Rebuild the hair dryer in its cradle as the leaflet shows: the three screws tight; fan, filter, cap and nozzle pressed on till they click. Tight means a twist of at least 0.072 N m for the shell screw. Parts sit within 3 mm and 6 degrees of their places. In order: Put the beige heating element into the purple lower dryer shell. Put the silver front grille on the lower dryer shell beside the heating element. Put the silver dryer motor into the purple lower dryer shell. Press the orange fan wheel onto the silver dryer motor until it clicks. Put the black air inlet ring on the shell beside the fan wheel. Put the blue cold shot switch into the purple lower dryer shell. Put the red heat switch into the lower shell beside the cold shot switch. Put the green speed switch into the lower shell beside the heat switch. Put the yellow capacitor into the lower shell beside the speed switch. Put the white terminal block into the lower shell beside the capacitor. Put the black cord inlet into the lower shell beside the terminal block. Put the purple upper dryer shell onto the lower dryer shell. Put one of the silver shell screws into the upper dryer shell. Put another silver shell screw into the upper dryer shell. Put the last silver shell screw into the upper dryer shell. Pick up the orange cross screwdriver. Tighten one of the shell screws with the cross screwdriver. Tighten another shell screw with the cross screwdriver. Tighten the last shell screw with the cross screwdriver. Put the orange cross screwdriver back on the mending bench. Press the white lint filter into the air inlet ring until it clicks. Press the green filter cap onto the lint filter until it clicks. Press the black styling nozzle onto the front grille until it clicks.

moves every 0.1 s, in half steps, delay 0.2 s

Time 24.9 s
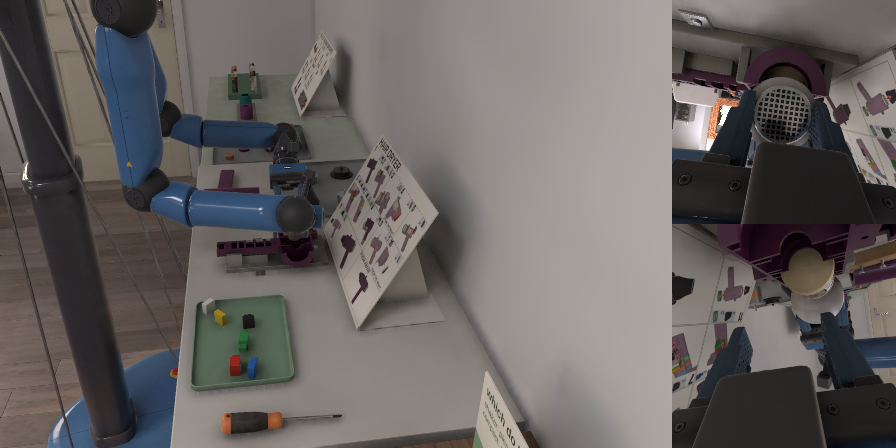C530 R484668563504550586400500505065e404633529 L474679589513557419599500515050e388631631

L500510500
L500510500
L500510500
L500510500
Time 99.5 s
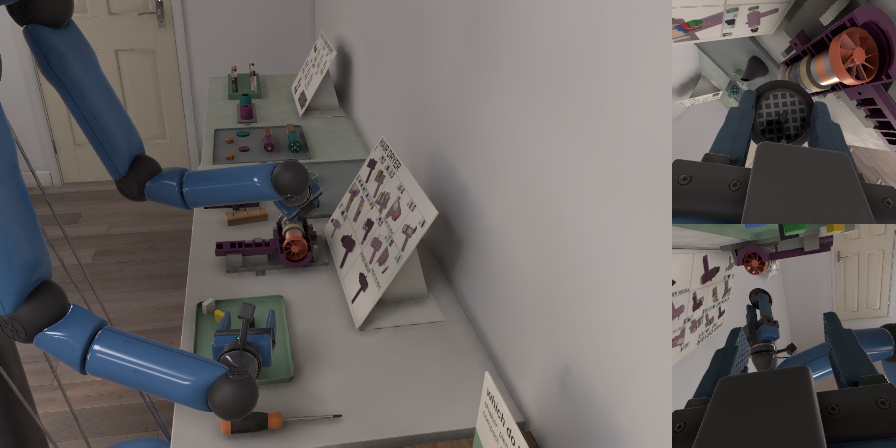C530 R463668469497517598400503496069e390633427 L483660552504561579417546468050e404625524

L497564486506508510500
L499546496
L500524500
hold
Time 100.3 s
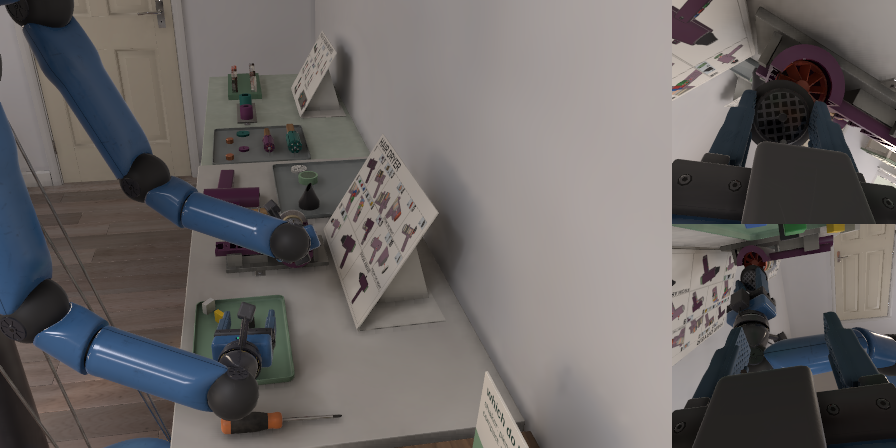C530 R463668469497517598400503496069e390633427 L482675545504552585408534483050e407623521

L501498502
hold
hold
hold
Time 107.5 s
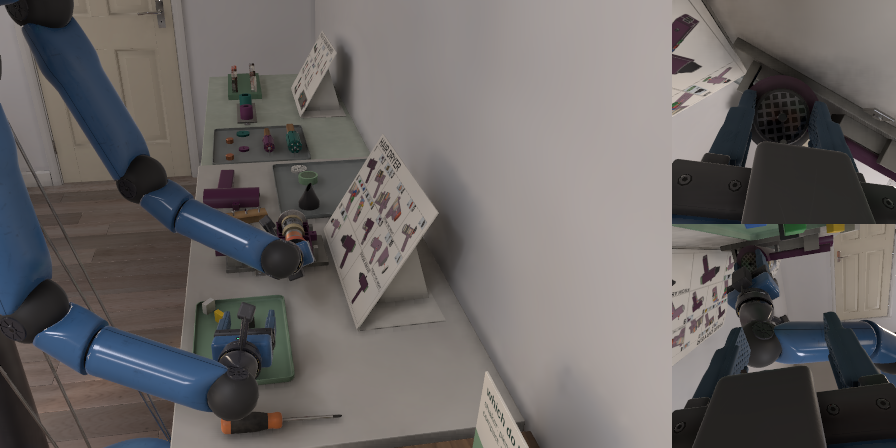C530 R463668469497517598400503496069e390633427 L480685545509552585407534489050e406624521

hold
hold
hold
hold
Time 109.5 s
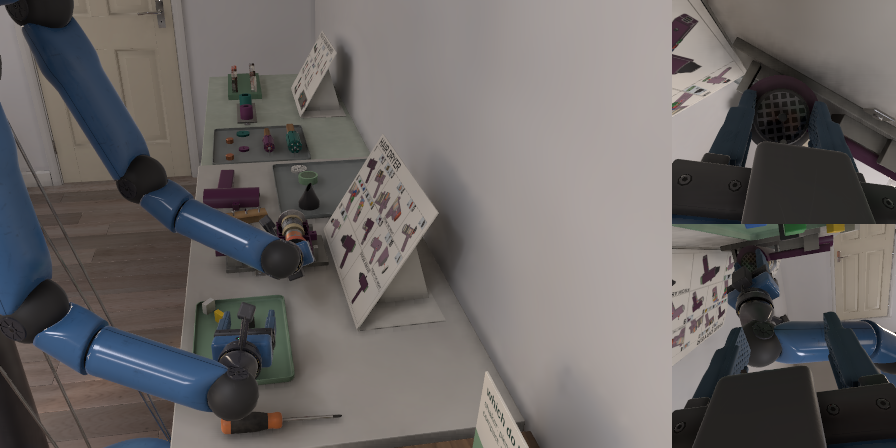C530 R463668469497517598400503496069e390633427 L480685545509553585407534489050e405624521

hold
hold
hold
hold
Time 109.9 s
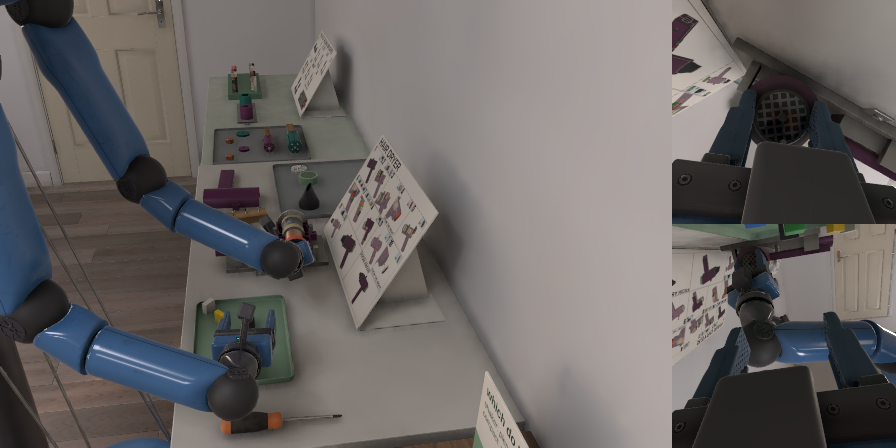C530 R463668469497517598400503496069e390633427 L480685545509553585407534489050e406624521

hold
hold
hold
hold
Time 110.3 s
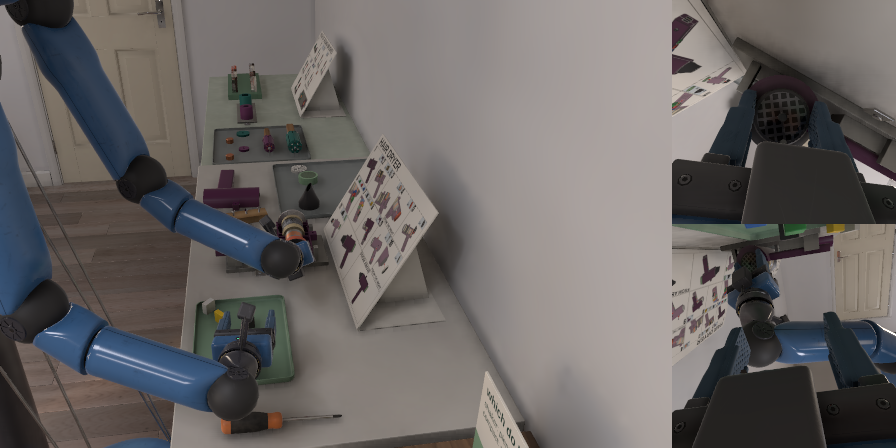C530 R463668469497517598400503496069e390633427 L480685545509552585407534489050e406624521

hold
hold
hold
hold
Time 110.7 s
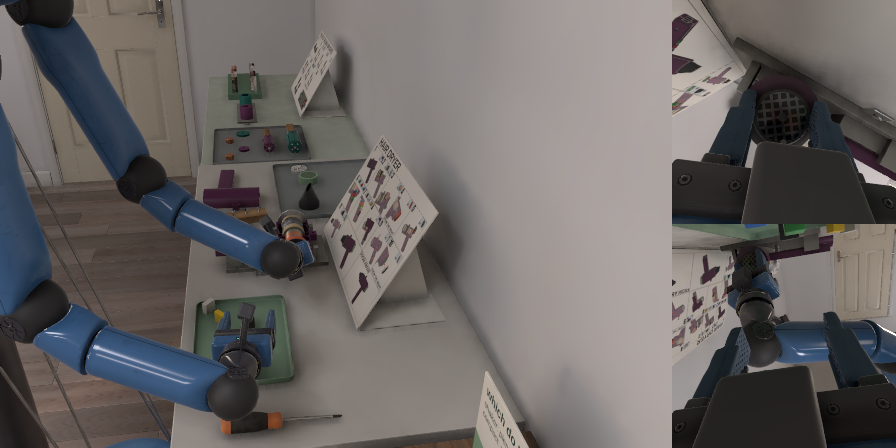C530 R463668469497517598400503496069e390633427 L480685545509553585407534489050e406624521

hold
hold
hold
hold
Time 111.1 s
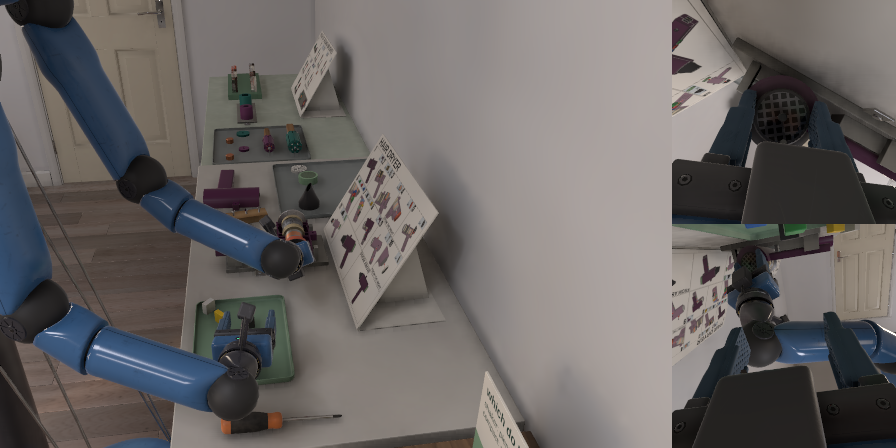C530 R463668469497517598400503496069e390633427 L480685545509553585407534489050e406624521

hold
hold
hold
hold
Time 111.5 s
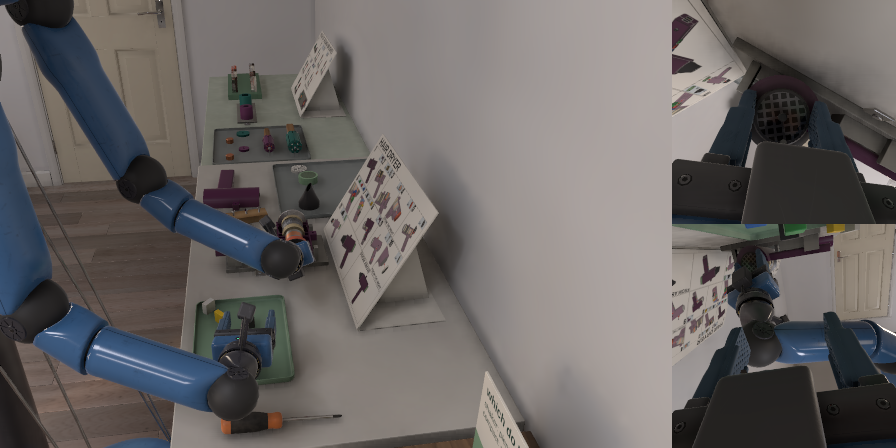C530 R463668469497517598400503496069e390633427 L480685545509552585407534489050e406624521

hold
hold
hold
hold
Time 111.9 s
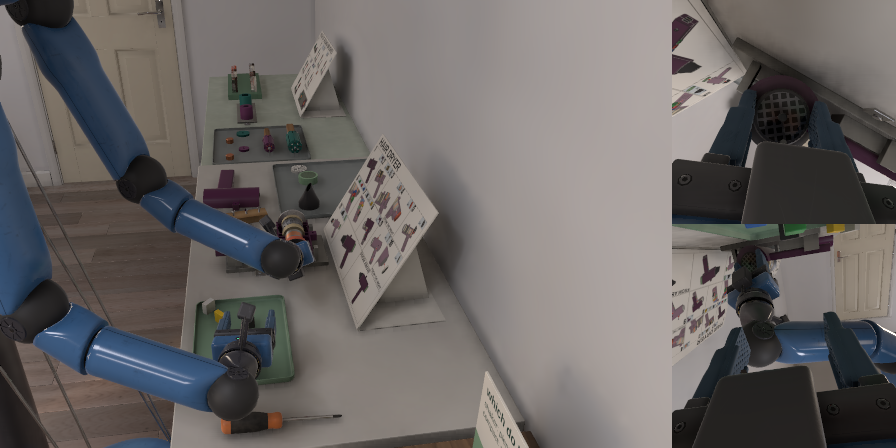C530 R463668469497517598400503496069e390633427 L480685545509553585407534489050e406624521

hold
hold
hold
hold
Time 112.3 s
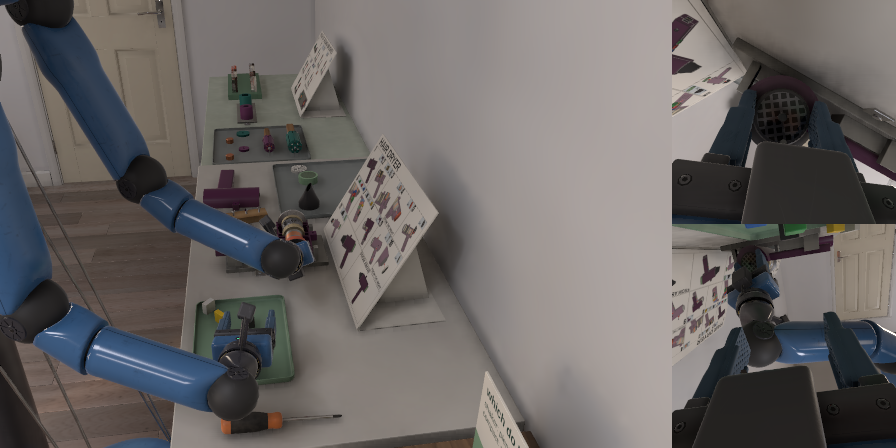C530 R463668469497517598400503496069e390633427 L480685545509553585407534489050e406624521

hold
hold
hold
hold
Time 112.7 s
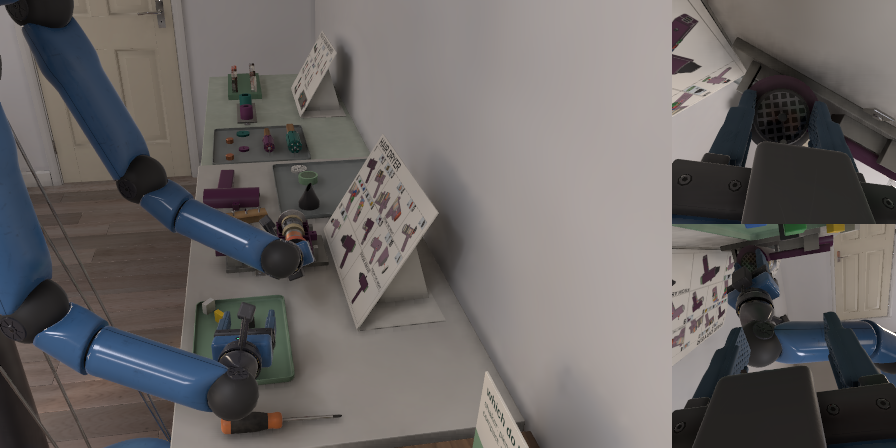C530 R463668469497517598400503496069e390633427 L480685545509553585407534489050e406624521

hold
hold
hold
hold
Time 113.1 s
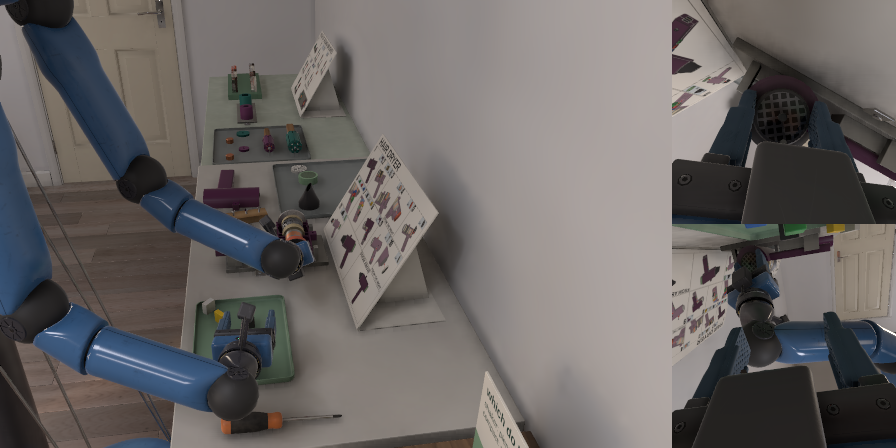C530 R463668469497517598400503496069e390633427 L480685545509552585407534489050e406624521

hold
hold
hold
hold
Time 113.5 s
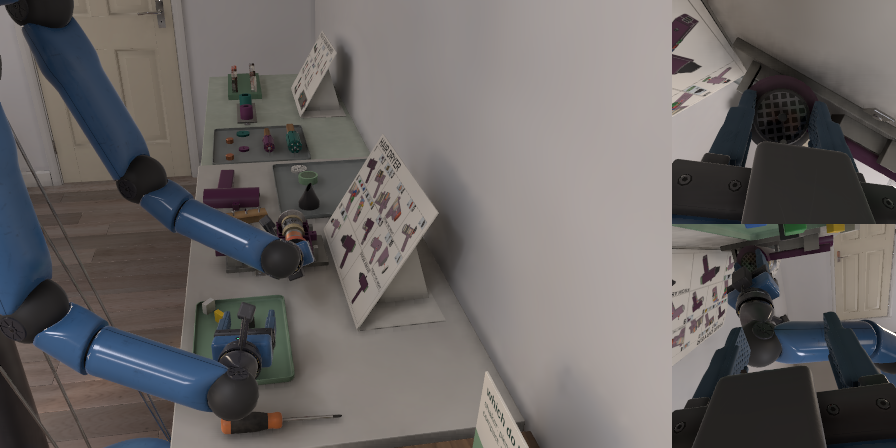C530 R463668469497517598400503496069e390633427 L480685545509553585407534489050e406624521

hold
hold
hold
hold
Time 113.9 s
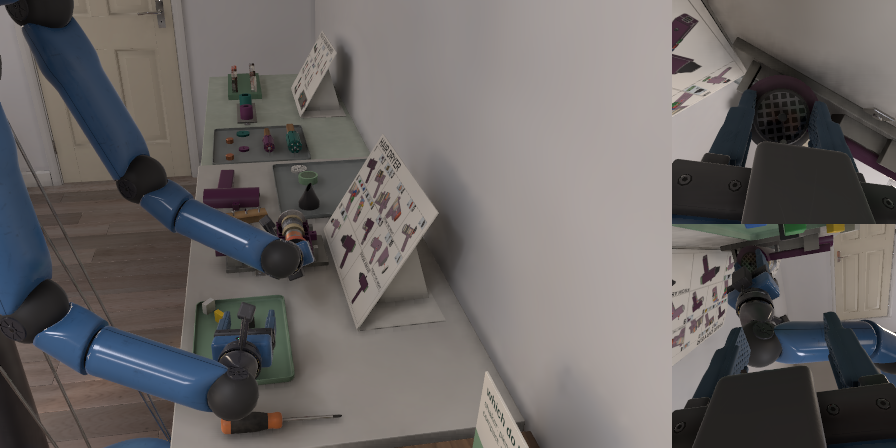C530 R463668469497517598400503496069e390633427 L480685545509552585407534489050e406624521

hold
hold
hold
hold
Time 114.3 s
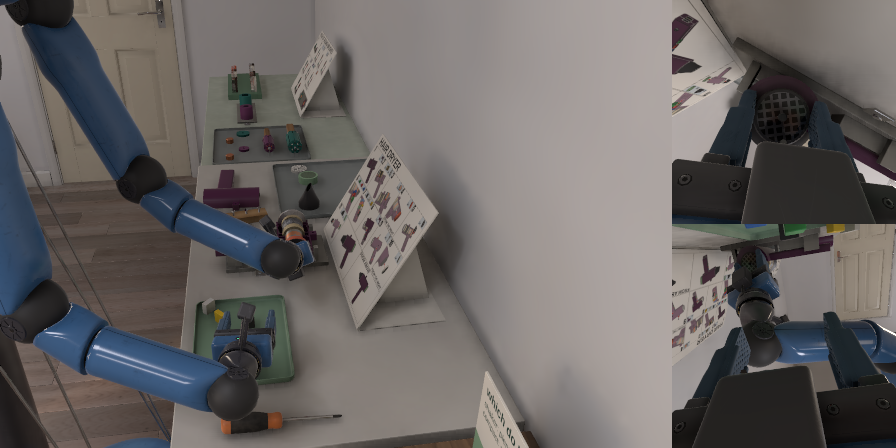C530 R463668469497517598400503496069e390633427 L480685545509552585407534489050e406624521

hold
hold
hold
hold
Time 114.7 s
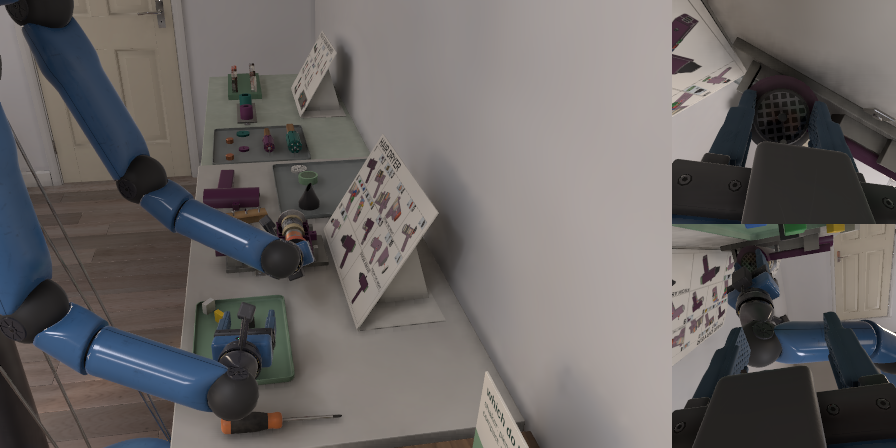C530 R463668469497517598400503496069e390633427 L480685545509552585407534489050e406624521

hold
hold
hold
hold
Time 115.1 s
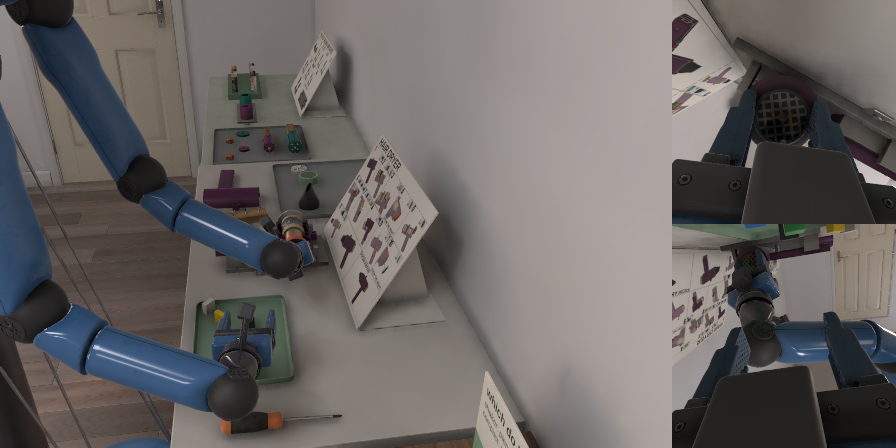C530 R463668469497517598400503496069e390633427 L480685545509553585407534489050e406624521

hold
hold
hold
hold
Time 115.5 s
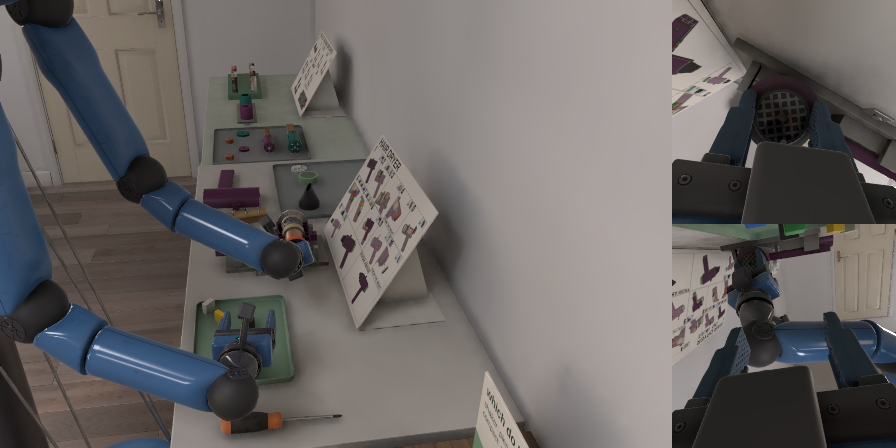C530 R463668469497517598400503496069e390633427 L480685545509553585407534489050e406624521

hold
hold
hold
hold
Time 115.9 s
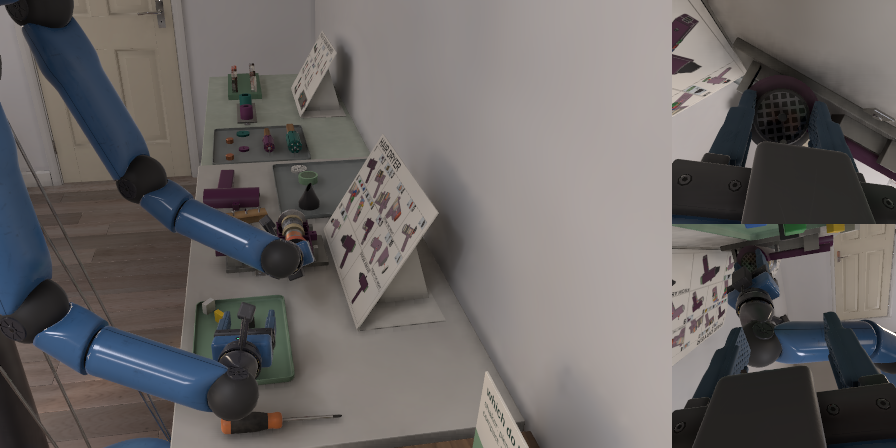C530 R463668469497517598400503496069e390633427 L480685545509552585407534489050e406624521

hold
hold
hold
hold
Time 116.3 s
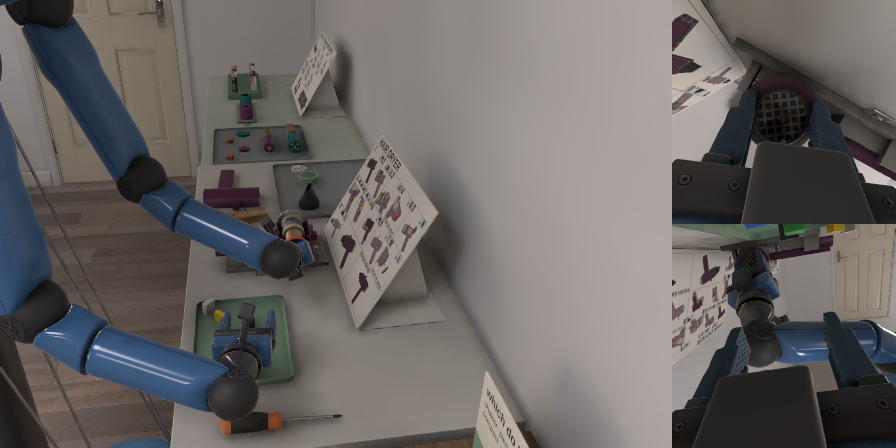C530 R463668469497517598400503496069e390633427 L480685545509552585407534489050e406624521

hold
R500500500500500500525 L500500500500500500517
hold
hold
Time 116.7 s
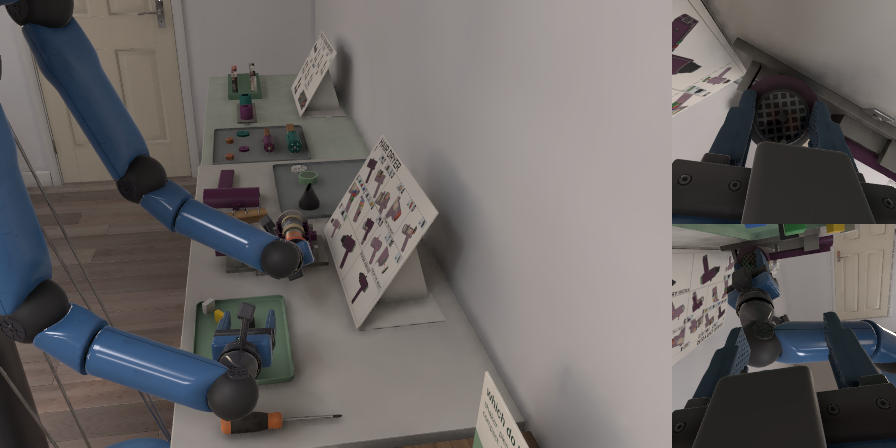C530 R463668469497517598400503496069e390633427 L480685545509553585407534489050e406624521

hold
hold
L498500501
hold
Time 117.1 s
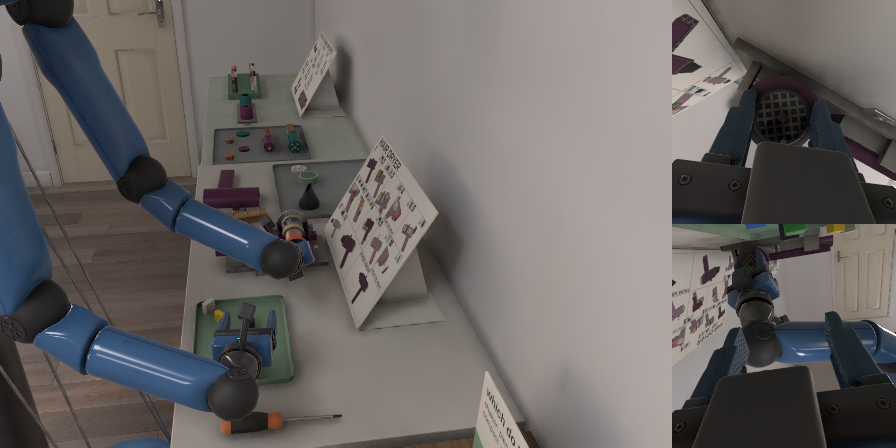C530 R463668469497517598400503496087e390633427 L480685545509553585407534489050e406624521

hold
R500498500
R503486490497502499500 L498494490
R507468478492504497500 L498484477
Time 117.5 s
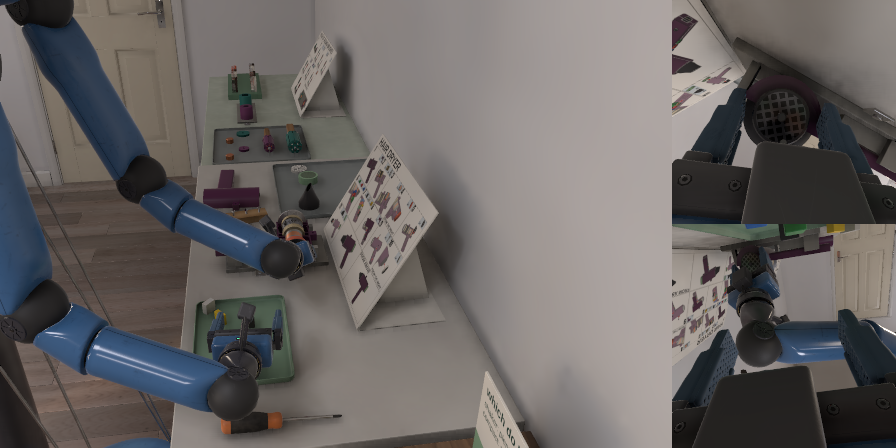C530 R463668469497517598400503496094e390633427 L480685545509553585407534489067e405624521

R515452462487508494500 L497468475
R520442447484512493500 L496454484499498498500
R526442434481514490500 L489446500491492486500
R531448424476516488500 L477446513477486474500
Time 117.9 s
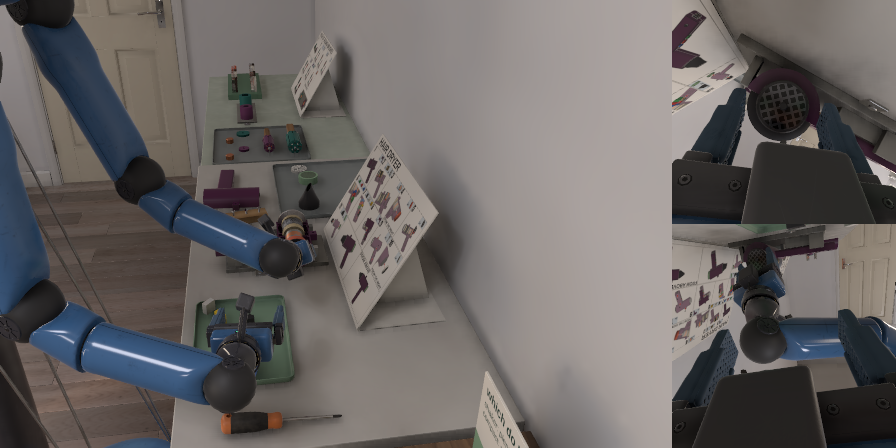C530 R465660463502524597400506501094e388633428 L480680541509553584407534488067e403624520

R536462415472518487500 L461462528462480468500
R538476408472518487500 L450480538451474463500
R540492403472518487500 L441496542445474468500
R540508403469520486500 L439502541441478475500
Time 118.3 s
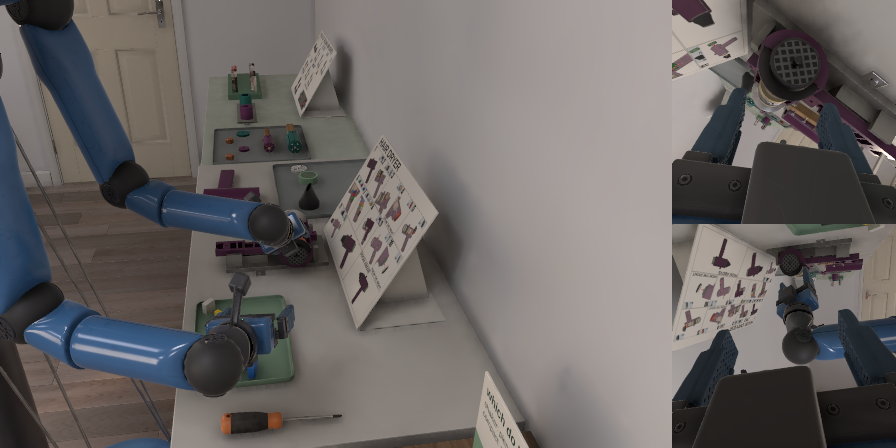C530 R473651445518541589402516512094e391633426 L474670545512568572418547468067e388630529

R537532411472518487500 L437506541440478482500
R530550427477514490500 L438508539439478487500
R522550446484510493500 L441512536444480498500
R515538466490508495500 L447516529450484509500
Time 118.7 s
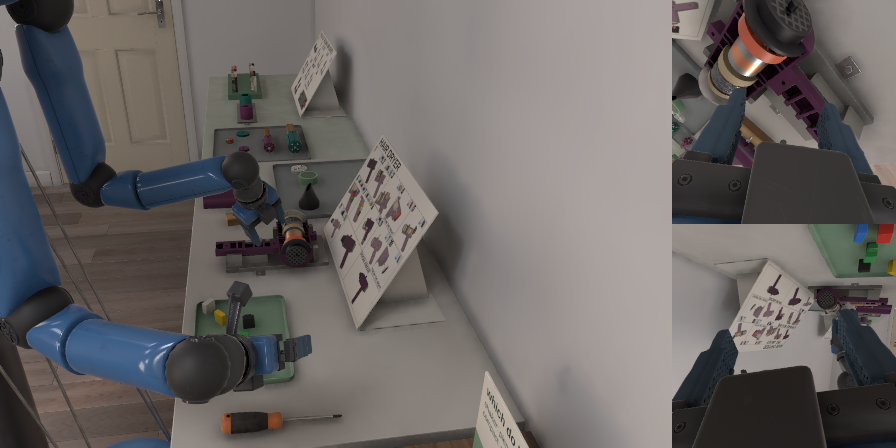C530 R481654425534556576406529520094e394632423 L460671554516591538435538435067e371633535

R508522482492504497500 L459514522462490512500
L472512515475494512500
L486506508486496508500
L494502502
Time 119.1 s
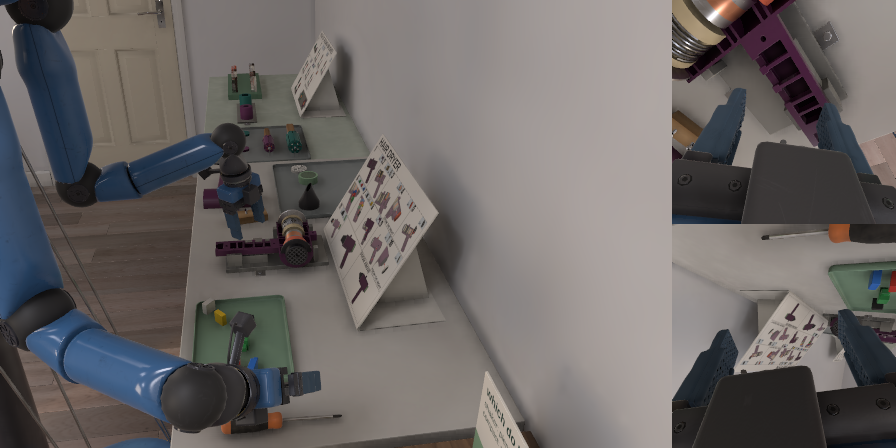C530 R483661419539560570408534522094e395632422 L449674560509599506441510420067e370633535

R500500500
hold
hold
hold
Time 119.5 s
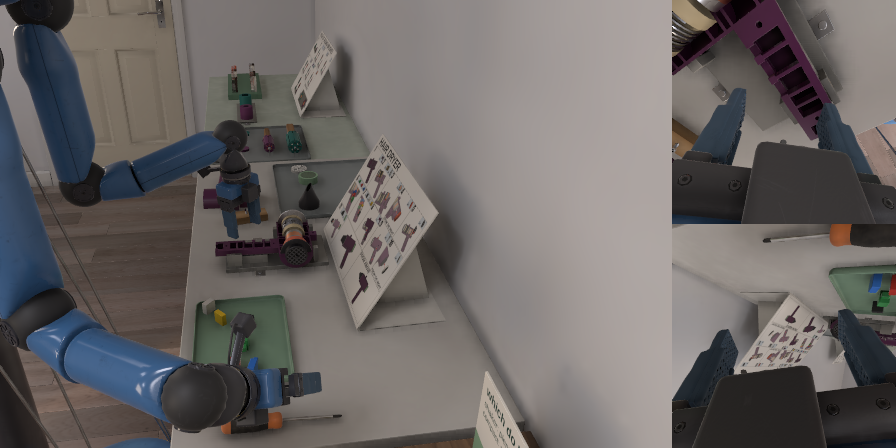C530 R483661419539560570408534522094e395632422 L448675560506600502442505419067e370633535

hold
hold
hold
hold
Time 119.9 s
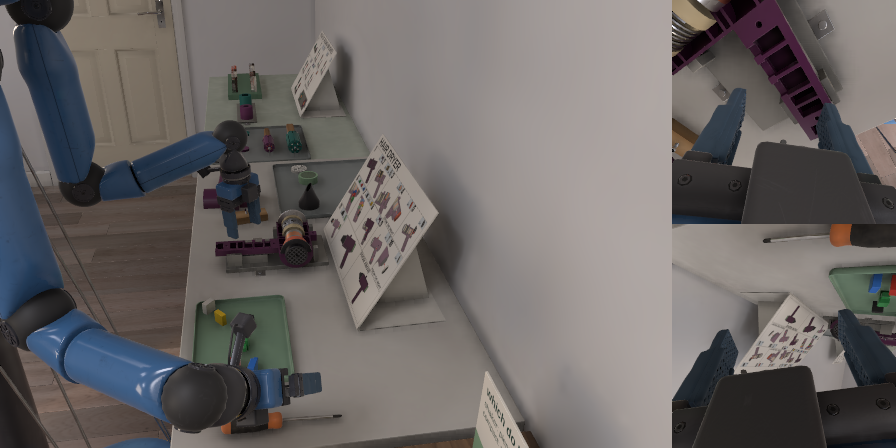C530 R483661419539560570408534522094e395632422 L448675560506600502442505419067e370633535

hold
hold
hold
hold
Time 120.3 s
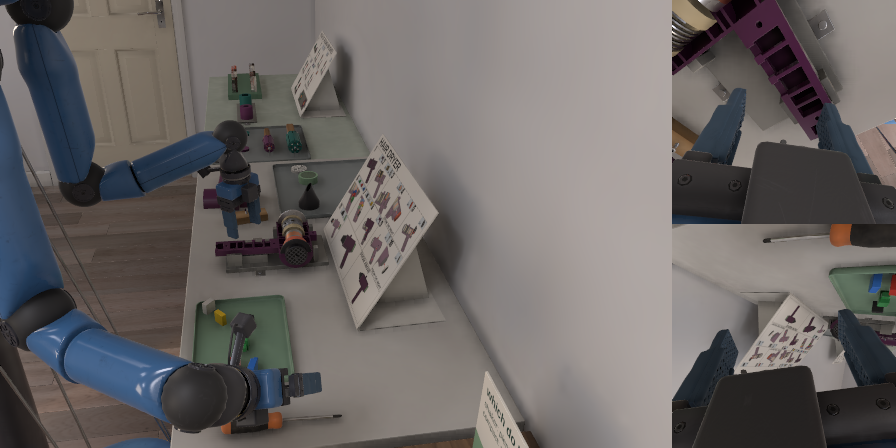C530 R483661419539560570408534522094e395632422 L448675560506600502442505419067e370633535

hold
hold
hold
hold
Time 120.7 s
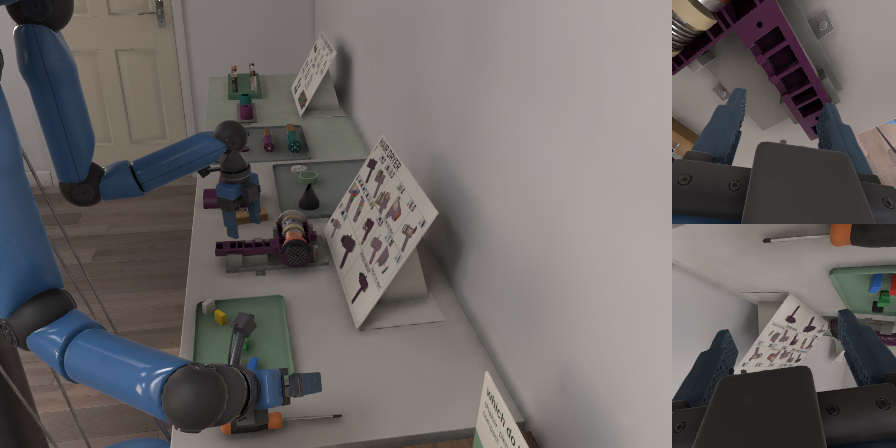C530 R483661419539560570408534522094e395632422 L448675560506600502442505419067e370633535

hold
hold
hold
hold
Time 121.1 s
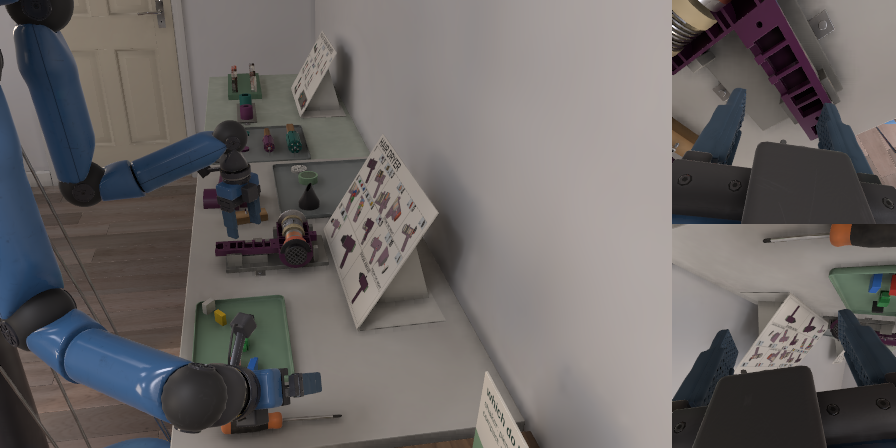C530 R483661419539560570408534522094e395632422 L448675560506600502442505419067e370633535

hold
hold
hold
hold
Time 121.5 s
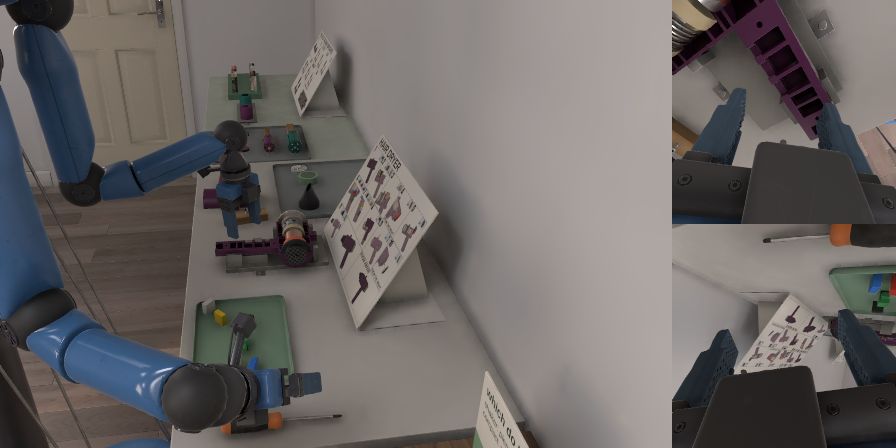C530 R483661419539560570408534522094e395632422 L448675560506600502442505419067e370633535

hold
hold
hold
hold
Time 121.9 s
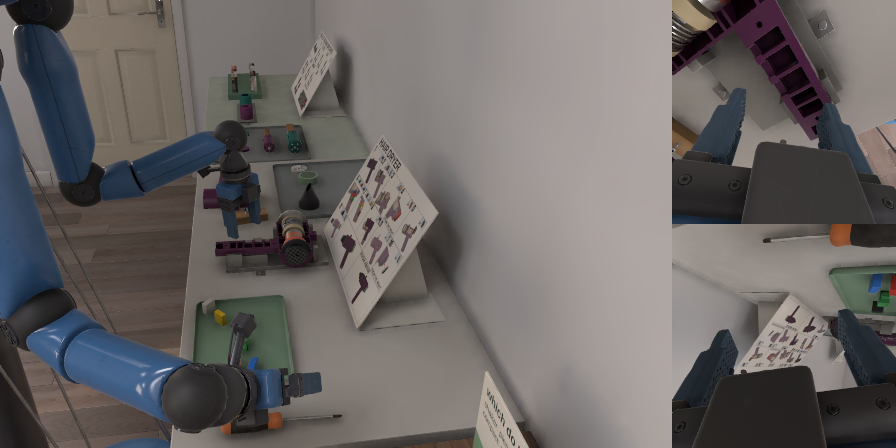C530 R483661419539560570408534522094e395632422 L448675560506600502442505419067e370633535

hold
hold
hold
hold
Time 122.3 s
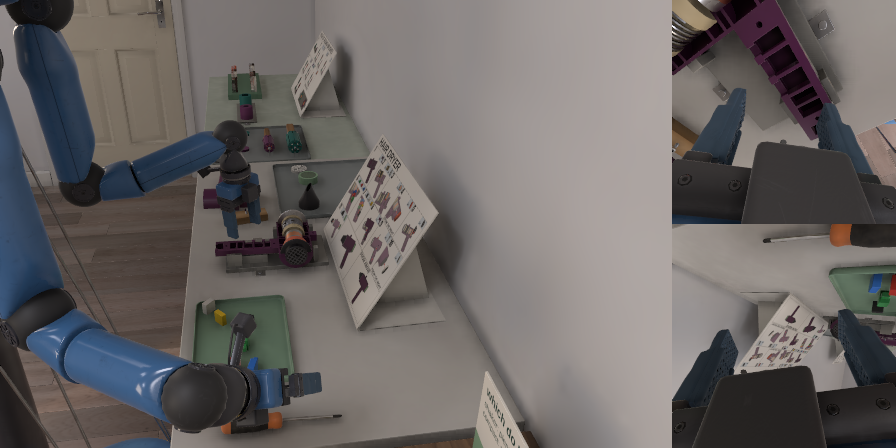C530 R483661419539560570408534522094e395632422 L448675560506600502442505419067e370633535

hold
hold
hold
hold
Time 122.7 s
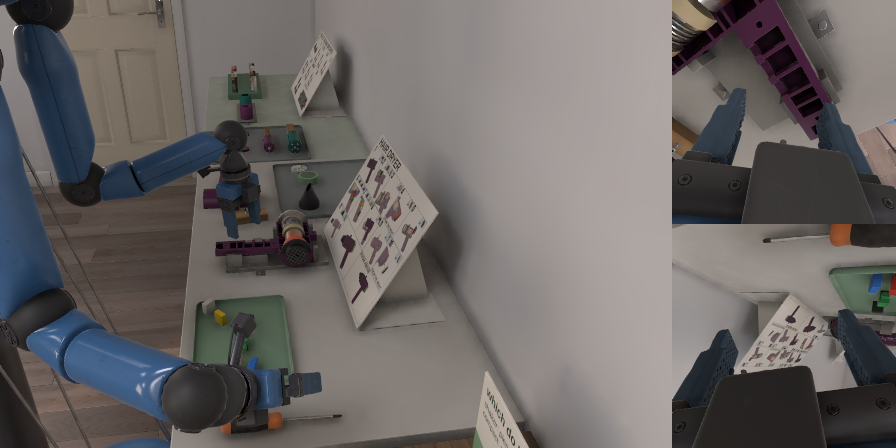C530 R483661419539560570408534522094e395632422 L448675560506600502442505419067e370633535

hold
hold
hold
hold
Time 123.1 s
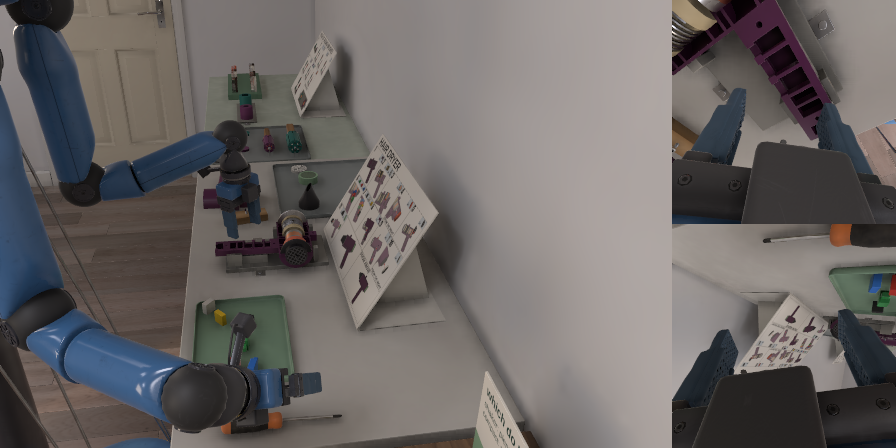C530 R483661419539560570408534522094e395632422 L448675560506600502442505419067e370633535

hold
hold
hold
hold
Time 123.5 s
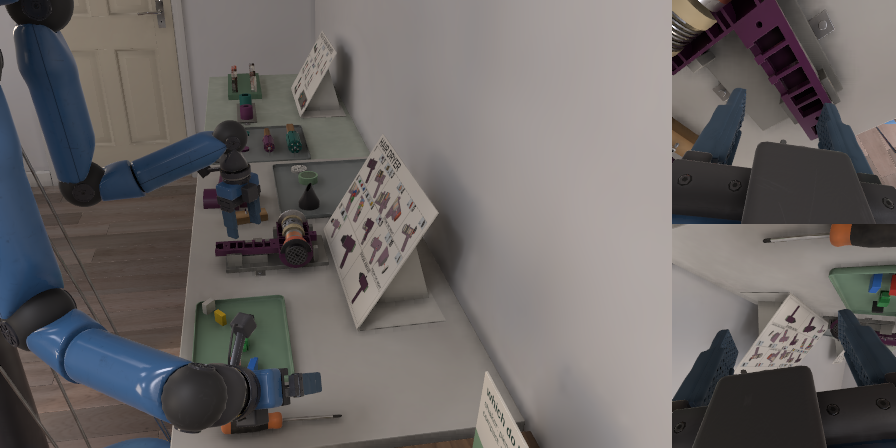C530 R483661419539560570408534522094e395632422 L448675560506600502442505419067e370633535

hold
hold
hold
hold
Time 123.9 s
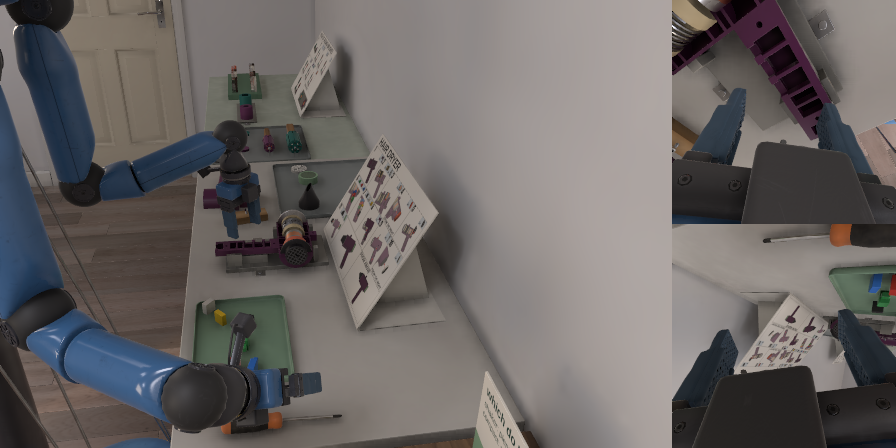C530 R483661419539560570408534522094e395632422 L448675560506600502442505419067e370633535

hold
hold
hold
hold
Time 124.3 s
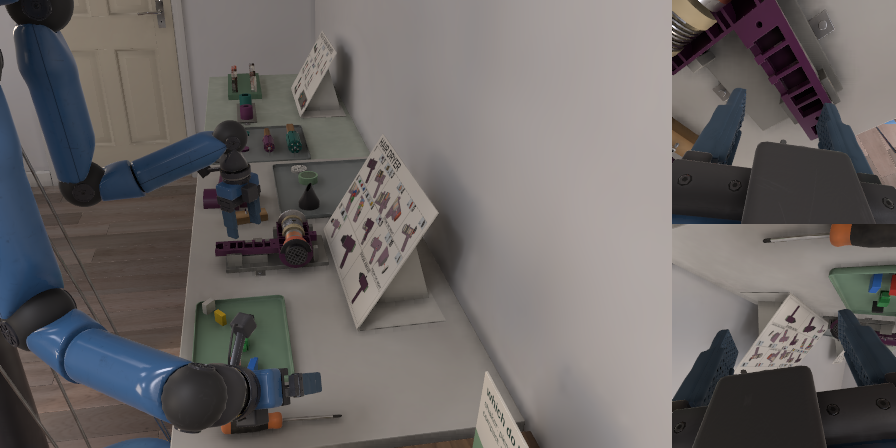C530 R483661419539560570408534522094e395632422 L448675560506600502442505419067e370633535

hold
hold
hold
hold
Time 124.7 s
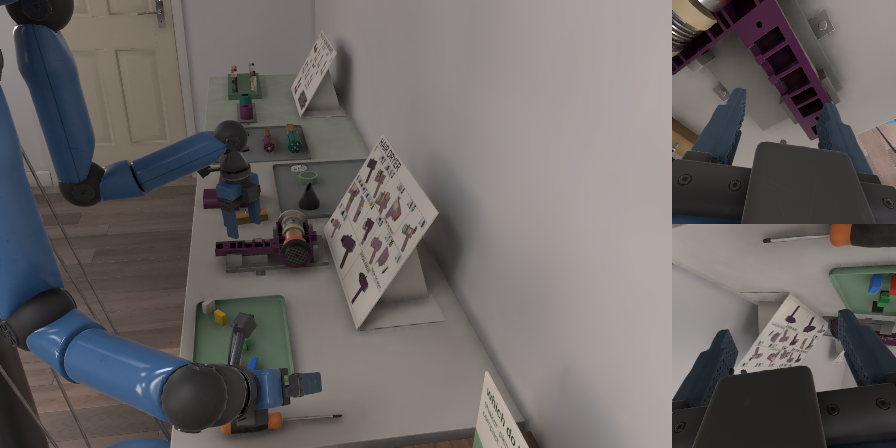C530 R483661419539560570408534522094e395632422 L448675560506600502442505419067e370633535

hold
hold
hold
hold
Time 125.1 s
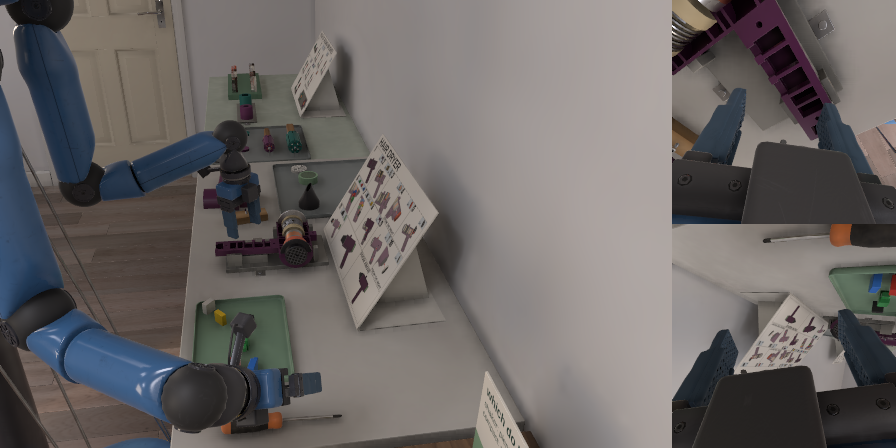C530 R483661419539560570408534522094e395632422 L448675560506600502442505419067e370633535

hold
hold
hold
hold
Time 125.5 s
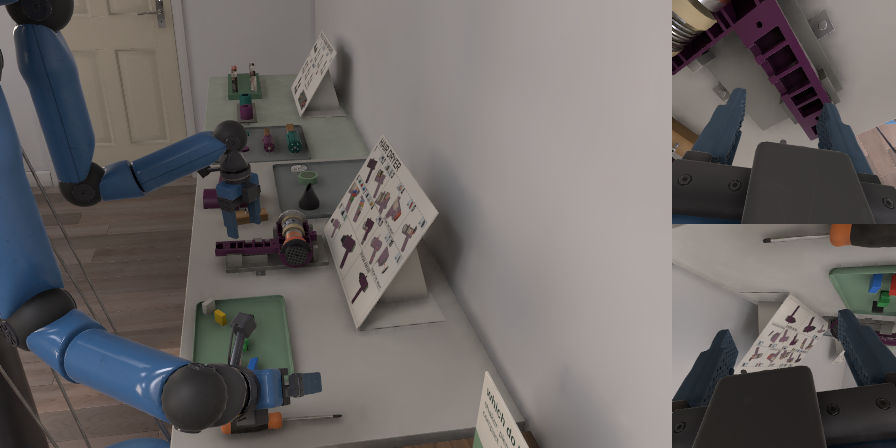C530 R483661419539560570408534522094e395632422 L448675560506600502442505419067e370633535

hold
hold
hold
hold
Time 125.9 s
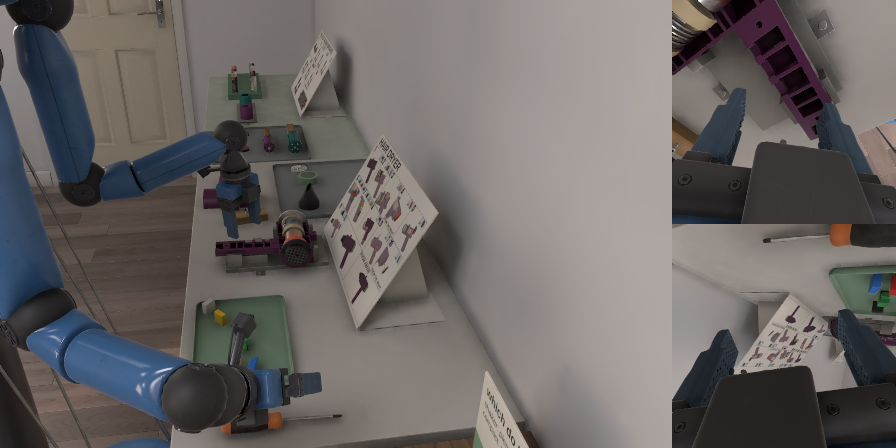C530 R483661419539560570408534522094e395632422 L448675560506600502442505419067e370633535

hold
hold
hold
hold
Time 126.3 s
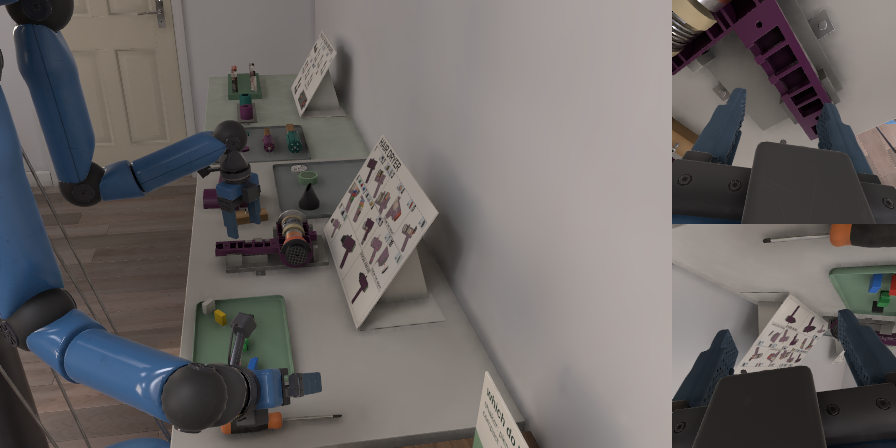C530 R483661419539560570408534522094e395632422 L448675560506600502442505419067e370633535

hold
hold
hold
hold
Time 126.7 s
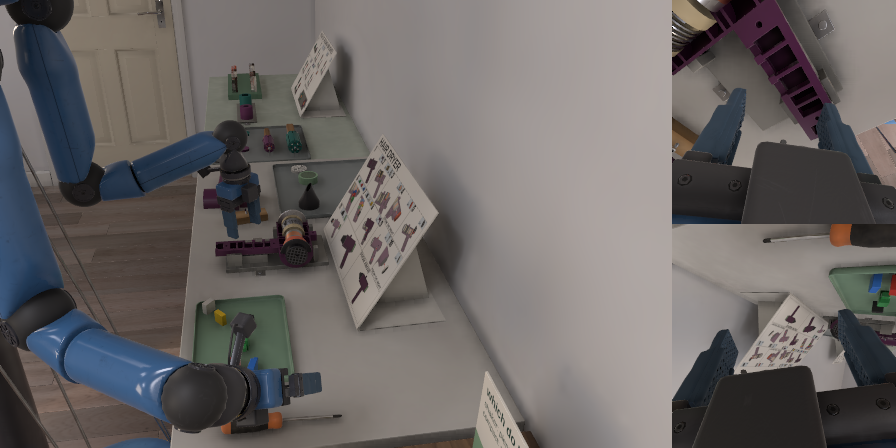C530 R483661419539560570408534522094e395632422 L448675560506600502442505419067e370633535

hold
hold
hold
hold
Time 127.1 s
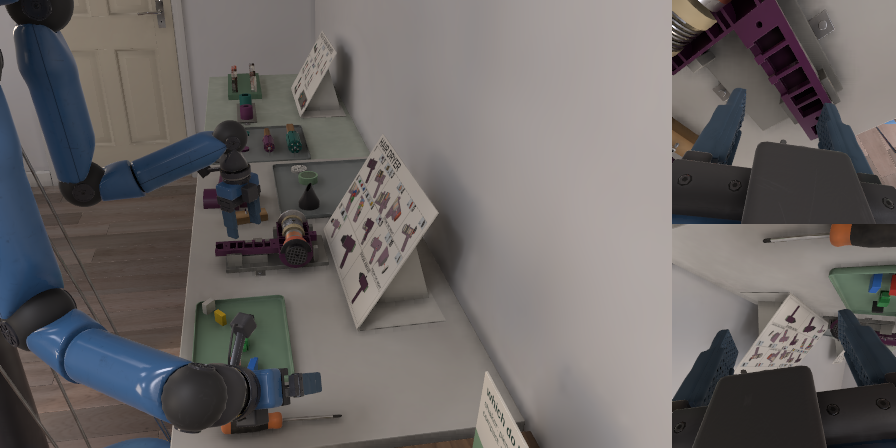C530 R483661419539560570408534522094e395632422 L448675560506600502442505419067e370633535

hold
hold
hold
hold
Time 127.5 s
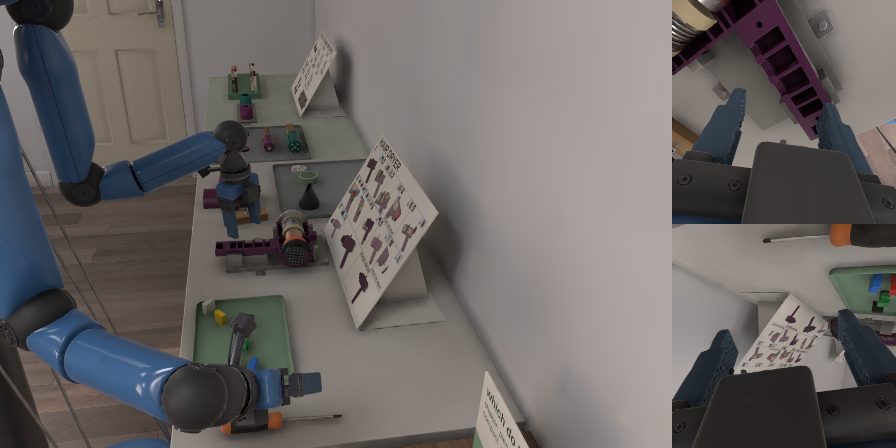C530 R483661419539560570408534522094e395632422 L448675560506600502442505419067e370633535

hold
hold
hold
hold
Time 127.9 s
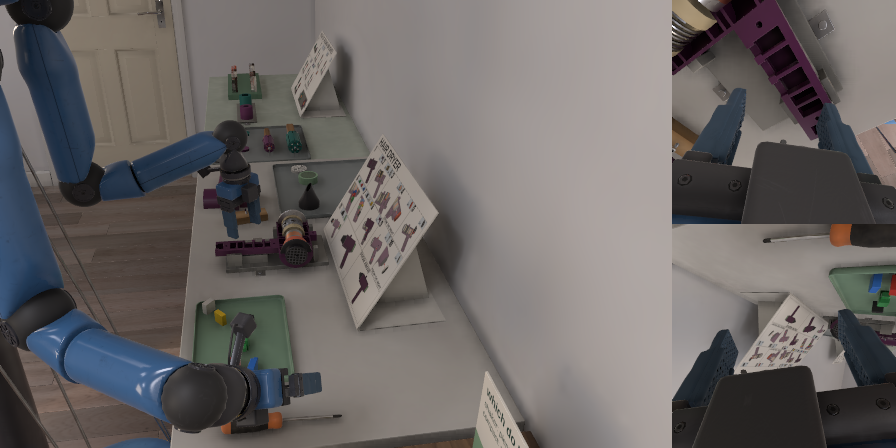C530 R483661419539560570408534522094e395632422 L448675560506600502442505419067e370633535

hold
hold
hold
hold
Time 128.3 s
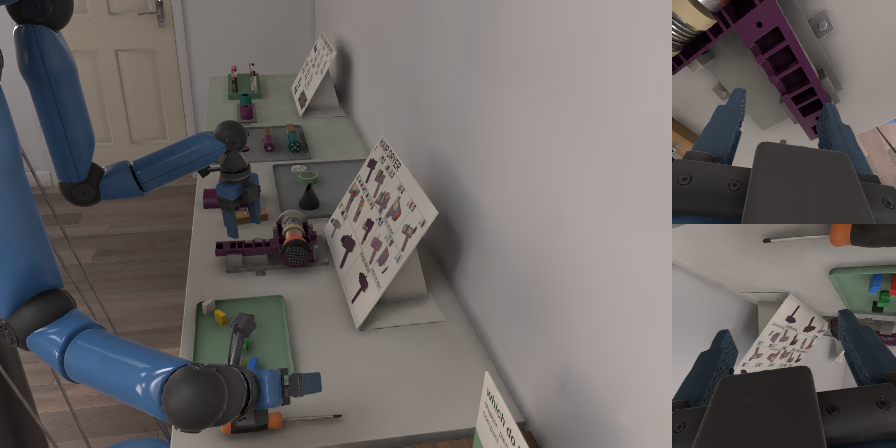C530 R483661419539560570408534522094e395632422 L448675560506600502442505419067e370633535

hold
hold
hold
hold
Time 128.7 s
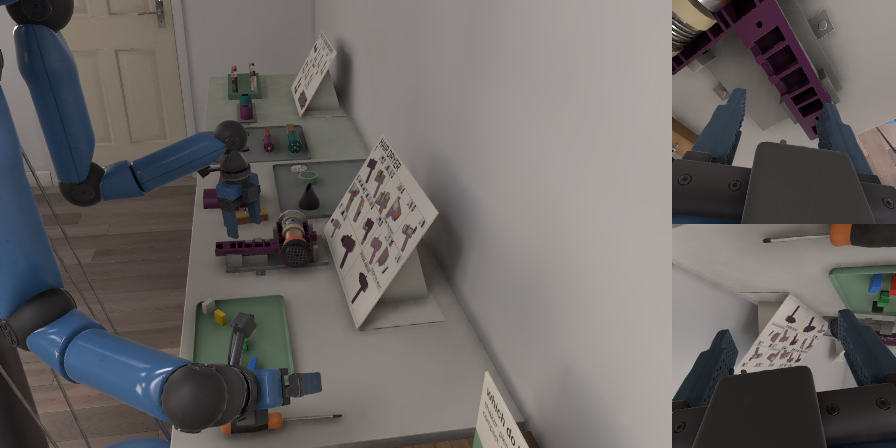C530 R483661419539560570408534522094e395632422 L448675560506600502442505419067e370633535

hold
hold
hold
hold
